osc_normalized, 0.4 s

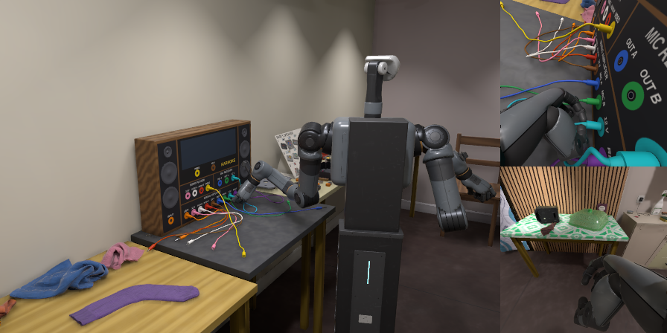R 306 -499 136, 49 -24 -84, -61 -78 -14, 10, tips 17 28 107, 26 65 109, 6 44 75, -13 40 67. L 409 619 35, 46 62 -64, 86 -14 49, 0, tips 16 -39 106, 25 -55 109, 6 -45 64, -13 -42 57. Base. Camera -1494 158 702, 95 19 -25, 19 -98 -1

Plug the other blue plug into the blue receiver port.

[0.000, 0.000, 0.000, 0.000, 0.000, 0.000, 0.79, 0.000, 0.000, 0.000, 0.000, 0.000, 0.000, 0.000, 0.000, 0.000, 0.000, 0.000, 0.000, 0.023, 0.000, 0.006, 0.000, 0.000, 0.000, 0.99, 0.000, 0.000, 0.000, 0.000, 0.000, 0.000, 0.000, 0.000, 0.000, 0.000, 0.000, 0.000, 0.000, 0.000, 0.000]
